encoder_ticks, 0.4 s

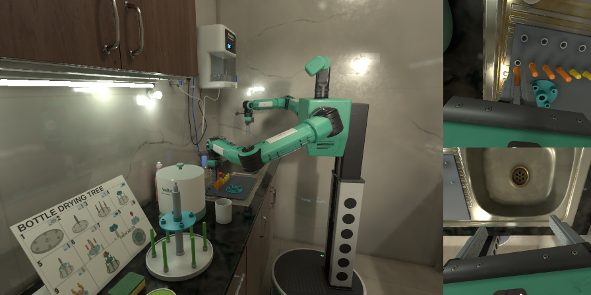R joints 125 79 -122 115 -83 89 -146, 477 -451 288, 0 1 -100, -1 -100 -1, 110. L joints 67 25 -77 84 69 -90 45, 640 104 104, 1 0 -100, -20 -98 0, 11. Torso joints 757. Base. Camera 381 1402 609, 16 -96 -23, -99 -16 -2
3466,2946,659,3351,1099,3060,392,110,2815,2335,1170,3003,2833,1022,2559,11,757,0,0,2048

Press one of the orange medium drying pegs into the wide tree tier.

3467,2946,660,3352,1100,3061,393,110,2859,2438,1218,3109,2899,948,2534,0,756,0,0,2048
